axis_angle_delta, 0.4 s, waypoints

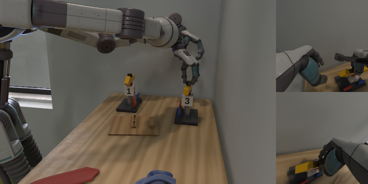R 837 81 211, 0 1 -100, 40 -92 -1, 22, tips 17 36 153, 34 78 154, 9 80 154. L 915 254 309, -14 -34 -93, -92 38 0, 41, tips 21 -28 153, 30 -88 154, 6 -89 154. Base. Camera 337 -1180 549, 17 94 -29, 98 -18 0

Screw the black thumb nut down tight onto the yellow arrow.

right position: 0.0 0.0 0.0; rotation: -0.24 0.19 -0.95 0.3; gripper: 2.4; thumb: 0.0 -0.1 0.0; index: 0.0 0.1 0.0; middle: 0.1 0.1 0.0
left position: -0.1 0.1 0.0; rotation: 0.38 0.23 0.89 0.4; gripper: 4.1; thumb: 0.0 0.0 0.0
base: 0.0 0.0 0.0
